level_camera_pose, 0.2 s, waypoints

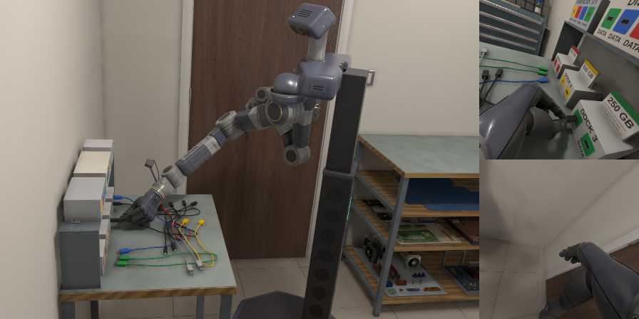R 35 700 2130, 0 100 0, -95 0 30, 96, tips 15 -12 123, 21 106 124, 4 106 125, -13 107 122, -28 104 102. L -332 798 1445, -81 54 -23, -27 1 96, 0, tips 14 -39 124, 17 -53 126, 6 -45 63, -10 -42 56, -22 -42 52. Base. Camera 834, 3 36 93, 100 -8 0
R509675782500600500405500530096t500500500i500500500m500500500r500500500l500500500 L417699611419554477473501596000t500500500i500500500m500500500r500500500l500500500 B500500500

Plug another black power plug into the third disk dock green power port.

R508675782500600500405500530096 L415700612418554479475500597000t504478491i504523490
